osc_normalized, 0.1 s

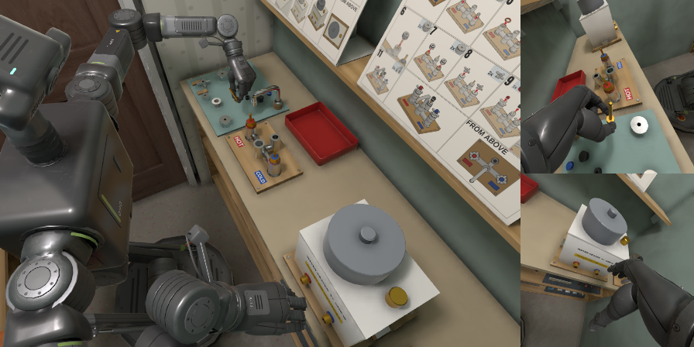R 362 -293 237, 0 0 -100, 100 0 0, 96, tips 15 -12 123, 21 106 124, 4 106 125, -13 107 122, -28 104 102. L 392 418 115, -20 -12 -97, -50 87 0, 5, tips 15 -32 124, 16 -59 125, 7 -45 62, -10 -42 56, -22 -42 51. Base. Camera 347 -406 834, 8 56 -82, 99 -17 -2

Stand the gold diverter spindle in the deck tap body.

[0.000, 0.000, 0.000, 0.000, 0.000, 0.000, -1.00, 0.000, 0.000, 0.000, 0.000, 0.000, 0.000, 0.000, 0.000, 0.000, 0.000, 0.000, 0.000, 0.000, 0.000, 0.000, 0.002, 0.023, 0.014, -0.050, 0.066, 0.074, 1.00, 0.000, 0.000, 0.000, 0.000, 0.000, 0.000, 0.000, 0.000, 0.000, 0.000, 0.000, 0.000, 0.000, 0.000, 0.000, 0.000, 0.000, 0.000]
